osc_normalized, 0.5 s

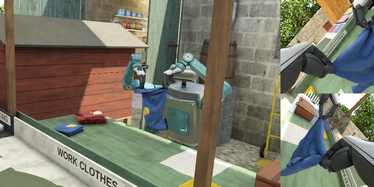R 538 -49 369, 9 15 -98, 48 86 18, 0, tips 16 43 122, 19 58 125, 4 54 124. L 525 154 405, 16 -4 -99, -95 25 -17, 0, tips 19 -43 123, 21 -55 126, 5 -48 122. Base. Camera 1865 1278 718, -69 -69 -20, -72 69 6

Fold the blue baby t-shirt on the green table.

[-0.071, -0.169, -0.009, -0.010, -0.002, 0.288, 1.00, 0.000, 0.000, 0.000, 0.000, 0.000, 0.000, 0.000, 0.000, 0.000, -0.001, -0.141, 0.005, -0.002, -0.011, -0.081, 1.00, 0.000, 0.000, 0.000, 0.000, 0.000, 0.000, 0.000, 0.000, 0.000, 0.000, 0.000, 0.000]
